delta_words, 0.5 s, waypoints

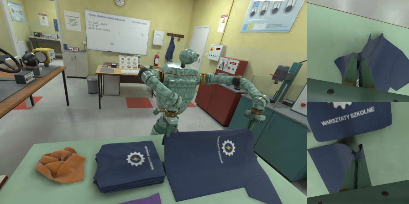R 145 484 643, 2 100 -8, -25 8 96, 4. L 753 486 807, 1 100 -7, 26 -7 -96, 7. Base. Camera 1459, 5 41 91, 99 -13 0

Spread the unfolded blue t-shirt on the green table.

R left 1 up 49 away 5 tipnear 1 close 3 L left 2 up 50 away 5 tipnear 2 tipright 1 open 1 B500500500
